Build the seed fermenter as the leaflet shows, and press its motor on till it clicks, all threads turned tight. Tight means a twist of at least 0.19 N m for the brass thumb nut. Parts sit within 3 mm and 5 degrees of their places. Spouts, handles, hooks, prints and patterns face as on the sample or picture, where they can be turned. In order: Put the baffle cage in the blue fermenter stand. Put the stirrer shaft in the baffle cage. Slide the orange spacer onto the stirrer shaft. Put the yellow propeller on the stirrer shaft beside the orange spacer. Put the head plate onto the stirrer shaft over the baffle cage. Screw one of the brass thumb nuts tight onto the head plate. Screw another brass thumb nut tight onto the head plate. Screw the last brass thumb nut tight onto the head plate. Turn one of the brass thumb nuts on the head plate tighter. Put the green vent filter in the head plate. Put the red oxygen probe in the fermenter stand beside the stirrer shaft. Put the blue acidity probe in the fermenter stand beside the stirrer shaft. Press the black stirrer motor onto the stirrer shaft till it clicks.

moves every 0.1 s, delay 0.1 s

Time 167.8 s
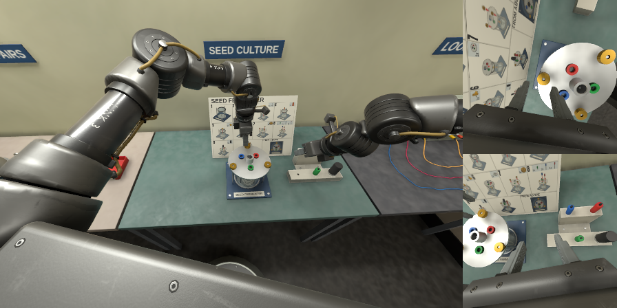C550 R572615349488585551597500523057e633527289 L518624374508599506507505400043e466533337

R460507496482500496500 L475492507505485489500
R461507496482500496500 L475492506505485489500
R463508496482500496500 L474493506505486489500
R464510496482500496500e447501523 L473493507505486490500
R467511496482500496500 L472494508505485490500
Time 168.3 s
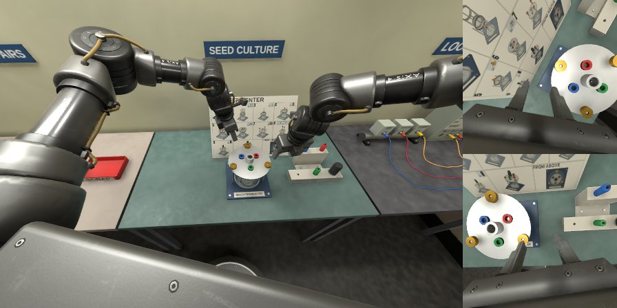C550 R550620346496598518597500522057e601523307 L503619378525594522537511408043e433533339

R473513496484500496500 L472493508505485489500
R482514497488500497500 L472494507505486489500
R492513498494500499500 L473494507505486490500
R499510499 L472494507505485490500
R501505500500500500500 L472494507505485490500
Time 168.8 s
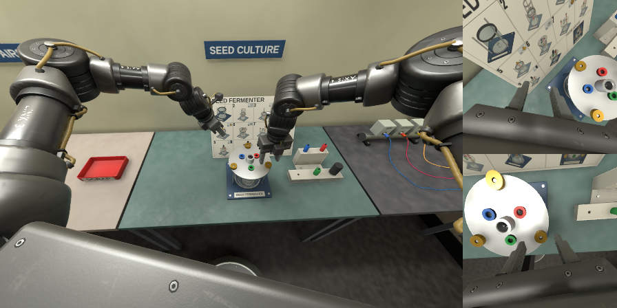C550 R542626345500600500598500522057e587528312 L489616382535586538562510422043e410537335

R501501500 L470494508505485489500
L469494508506486489500
L468495508506486490500
L470495507505487491500
L476495506504489492500
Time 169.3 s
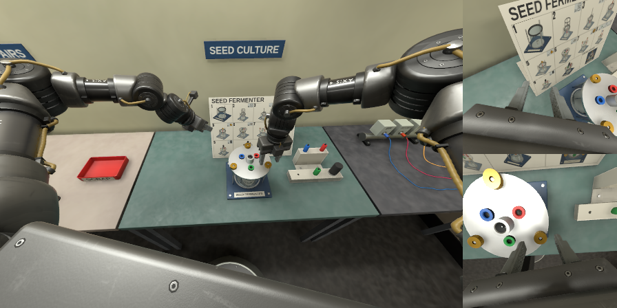C550 R543626345500600500598500522057e587528312 L475614385537576554579504439043e395542328

L483496505503492494500
L490498503502495496500
hold
L499500500
hold
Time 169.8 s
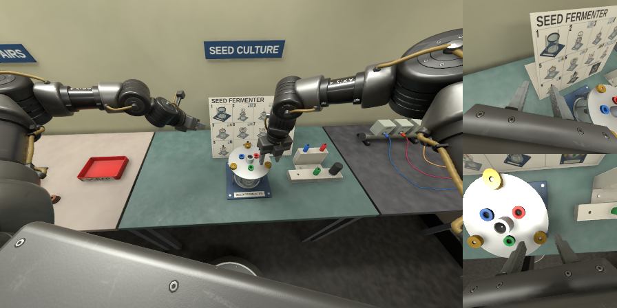C550 R542626345500600500598500522057e586528312 L468612387537570561585500448043e386545323

hold
R500503500500500500481
R500507500
R500512500
R500515499
R501514499
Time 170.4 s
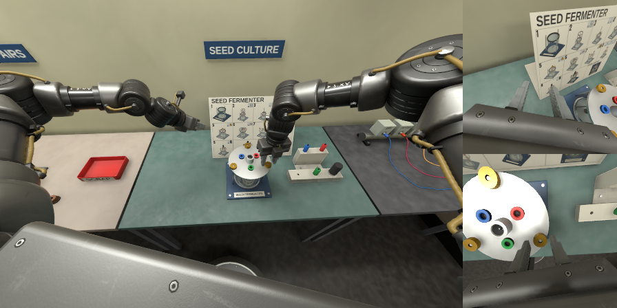C550 R542630345500600500598500522038e586530313 L468612387537571560585500448043e386545323

R501509500
R501505500
hold
R500500500
R500500500500500500485
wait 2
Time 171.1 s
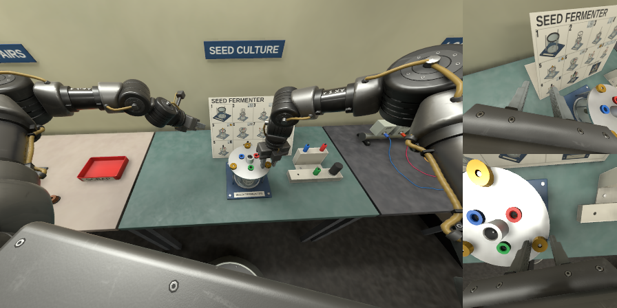C550 R543634345500600500598500522038e586533314 L468612387537571560585500448043e386545323

hold
hold
hold
R500499500500504500500
R500499500500523500500
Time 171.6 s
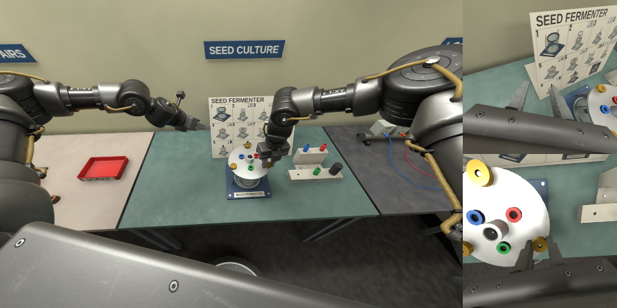C550 R543634345500600500598500522027e586533314 L468612387537571560585500448043e386545323

R500499500500543500500
R500499500500554500500e506511501
R500499500501557500500
R500499499500558500504
R499500499500555500500
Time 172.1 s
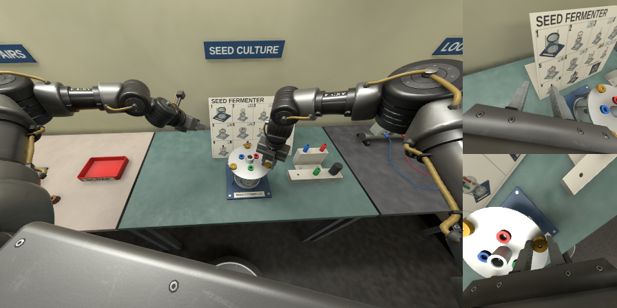C550 R543634345500600500584500446028e588538314 L468613387537571560585500448043e386545323

R500500500500536501500
R500500500500516500500
R500500500500505500500
hold
hold
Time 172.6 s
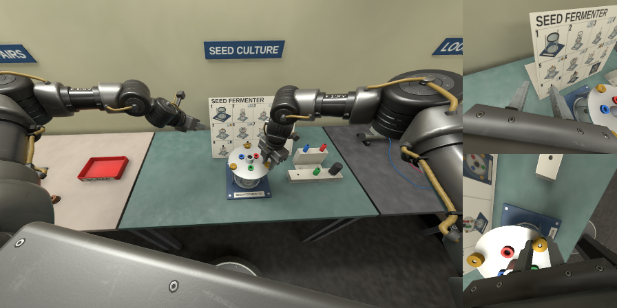C550 R543634345500600500555500416028e590542314 L468613387537571560585500448043e386545323

hold
R500500500500501500515
hold
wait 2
R500497499
R500491499
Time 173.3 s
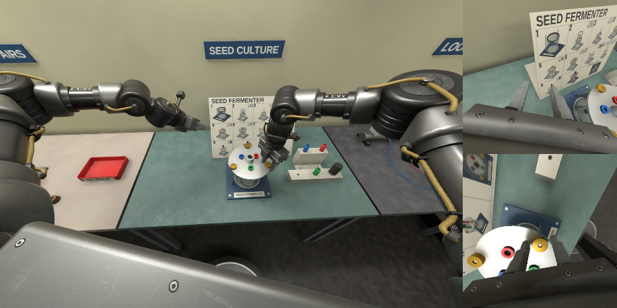C550 R543634345500600500554500416043e590542314 L468613387537571560585500448043e386545323

R501485500501499499510e499483498
R504481501503498498500e499474496
R512484500505495496500e502475495
R523491500508492494500e511480493
R532499500511490492500
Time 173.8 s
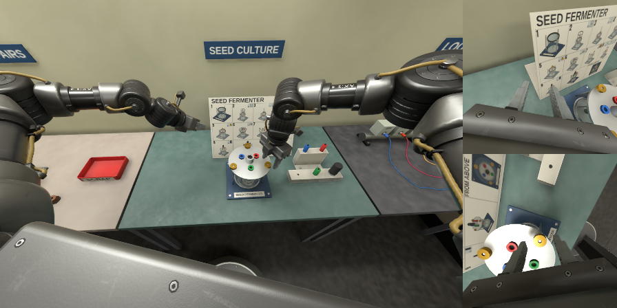C550 R545627345503600504557502418053e590533313 L468613387537571560585500448043e386545323

R538505500512489491500
R541509499512489491500
R541511499512489491500e526508493
R542512499512489491500
R542513500512489491500
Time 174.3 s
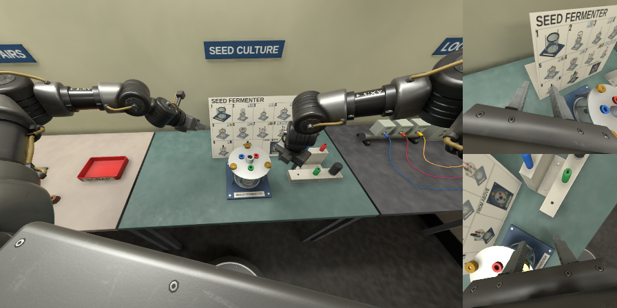C550 R566630345516595529574508433053e604532308 L468613387537571560585500448043e386545323

R542514500512489490500 L500500500
R542514499511489490500
R542514500512489491500e536522484
R541515501512489492500e545532477
R540516502512488491500e547535470
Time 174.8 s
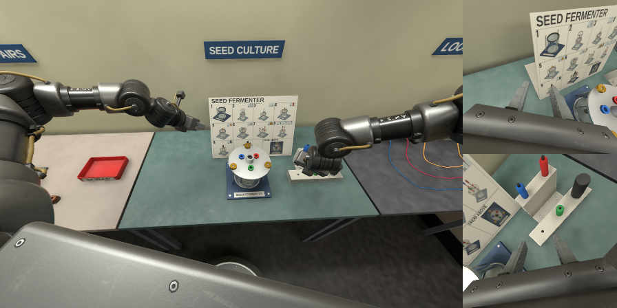C550 R585636346522584549586507449053e617539303 L468613387537571560585500448043e386545323

R539516502512488491500e552540460
R535516504512489492500e549537454
R529516506511491492500e542534456
R521514508509493493500e531530463
R513511509506495496500e517522475
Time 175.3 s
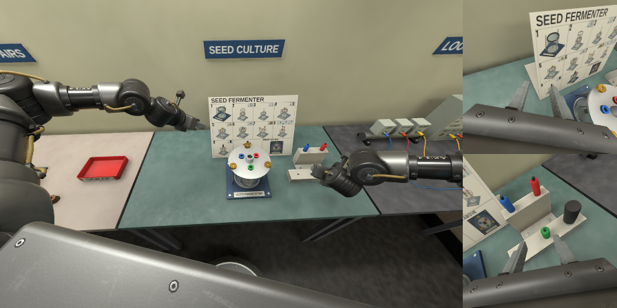C550 R603645348522569569595502468053e641557285 L467612387537571560585500448043e385545323

R505509508e507513489
R500504506502499500500e502506497
hold
hold
hold
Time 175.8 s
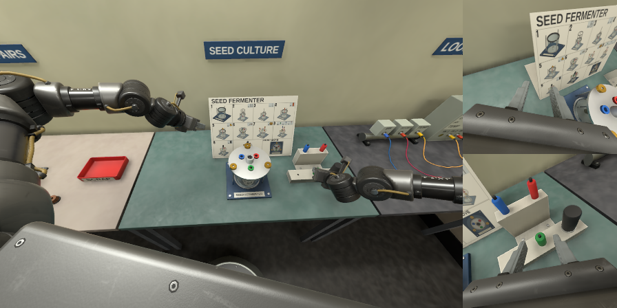C550 R607649350522564573596500472053e646564278 L468613387537571560585500448043e386546323

R500504503500499500486
R501508507e499509499
R502513510e499515498
R503515511e497515500
R503515511e495511504
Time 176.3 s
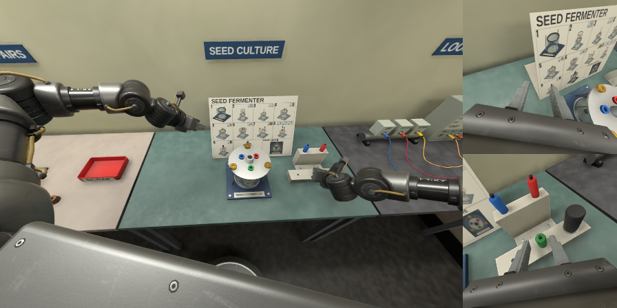C550 R608652353521564574596500472039e645568278 L468613387537571560585500448043e386546323

R503513510e495507505
R502511508
R502509507
hold
hold
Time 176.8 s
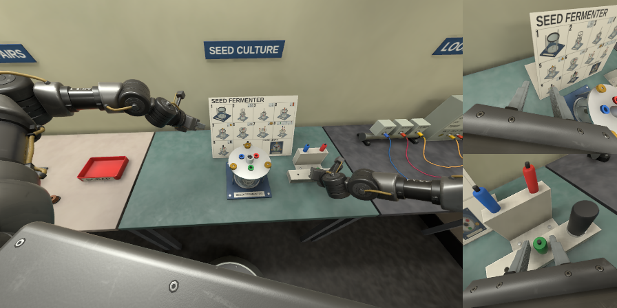C550 R609659358521564574596500472039e642572281 L468613387537571560585500448043e386545323

hold
R500500500500500501462
hold
R500500500500500500500
hold
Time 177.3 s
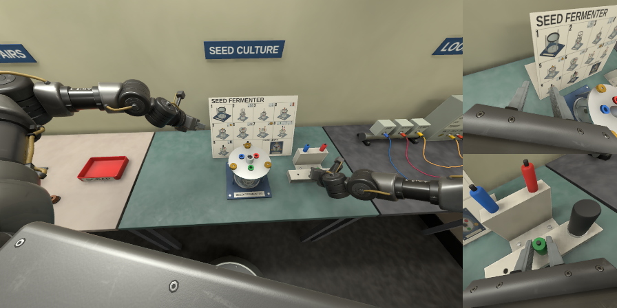C550 R609659358521564574596501472024e642572280 L468613387537571560585500448043e386545323

hold
hold
R500496500
R500490500
R500482500
R500475500
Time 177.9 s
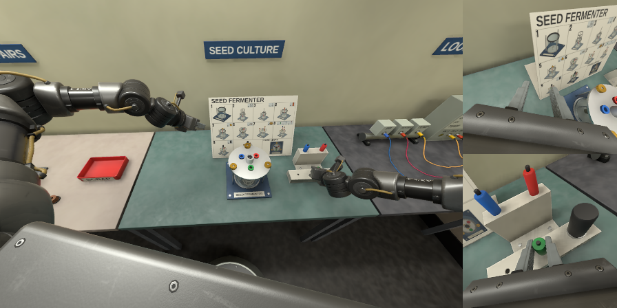C550 R609656358521564574596500473023e643571280 L467613387537571560585500448043e386545323

R494470499500498500500
R483470497500496500500
R470470496500494500500e496484508
R460471495500493500500e490485515
R453471494500493500500e484486522
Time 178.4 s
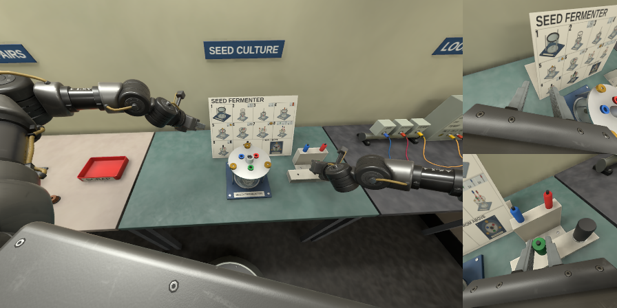C550 R601641357516564575598501479023e644564280 L467612387537571561585500448043e385545323

R450472493500492500500e478486526
R449473493500492500500e471483531
R450475493500493500500
R449475493500493500500
R448476493500492499500
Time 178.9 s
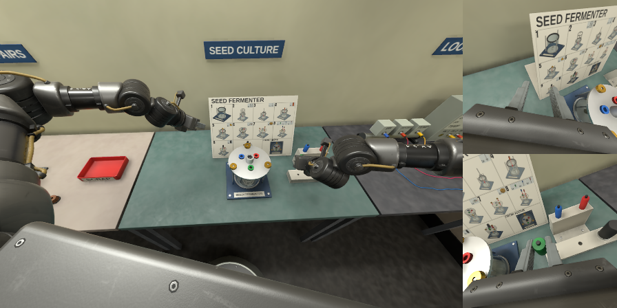C550 R575627353505564577600501493023e633556293 L468612387537571560585500448043e386545323

R447476493500492499500e442465537
R447478493500493500500e433451533
R447479492499493500500e431448525
R446480491499492500500e433453516
R447483491500491500500e443466509
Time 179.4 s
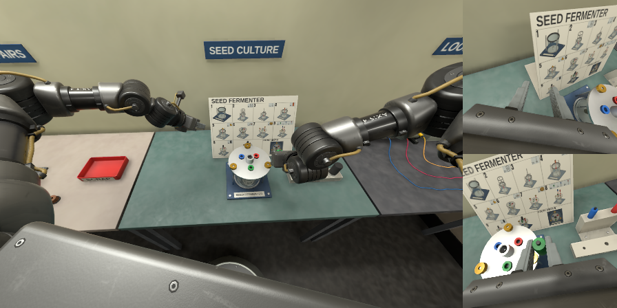C550 R548616348495564577600500507023e603536310 L468613387537571560585500448043e386545323

R447488492500490500500e453481506
R455498493500491500500
R465508495500491500500
R479516496500493500500
R492517498
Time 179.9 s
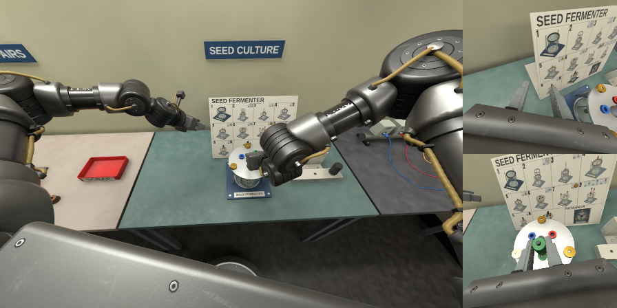C550 R525614345483564575597499523023e581529314 L468613387537570561585500448043e386545323

R499513499500499501500
hold
hold
hold
R500503500
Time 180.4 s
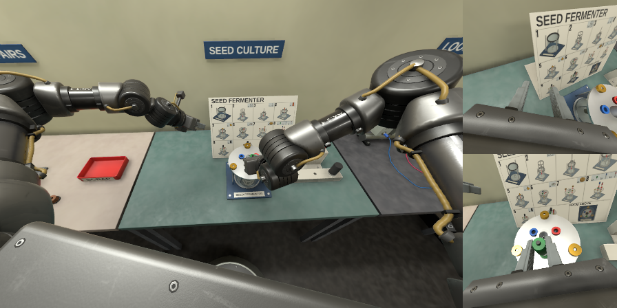C550 R524618345481564575597500524023e581535315 L468613387537571560585500448043e386545323

R500506501500500501500
R501508501
R501507501
R500507500
R500507499
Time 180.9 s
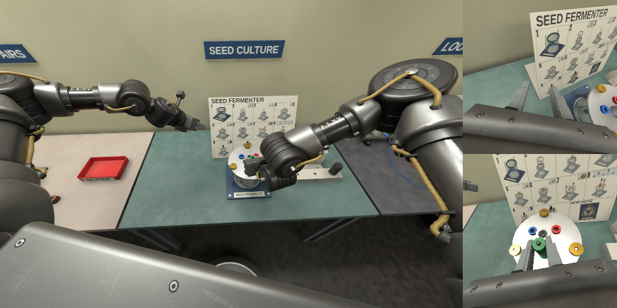C550 R524622345481564575597501524023e583538315 L467613387537571560585500448043e386545323

R499509500
R500511500
R500510501
R500511500
R500510500
